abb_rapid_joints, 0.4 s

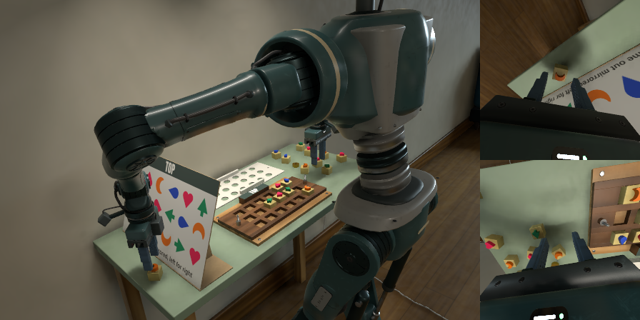R joints 42 63 -75 120 -123 77 53, 324 -257 81, 0 0 -100, -9 100 0, 46. L joints 74 78 -113 100 78 -53 -112, 347 441 61, 0 0 -100, 67 -75 0, 46. Torso joints 458. Base. Camera -374 764 628, 68 -62 -40, -70 -71 -9
T_ROB_R: MoveAbsJ [41.7,62.7,-74.8,120.5,-122.8,76.8,53.4], vmax, fine, tool0;
T_ROB_R: g_MoveTo 46.3;
T_ROB_L: MoveAbsJ [73.9,78.1,-112.7,100.0,78.0,-53.0,-111.6], vmax, fine, tool0;
T_ROB_L: g_MoveTo 46.3;
Set_torso [458.0];
Set_base [0.0,0.0,0.0];

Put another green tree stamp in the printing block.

T_ROB_R: MoveAbsJ [39.1,69.0,-74.6,116.1,-121.3,69.4,43.8], vmax, fine, tool0;
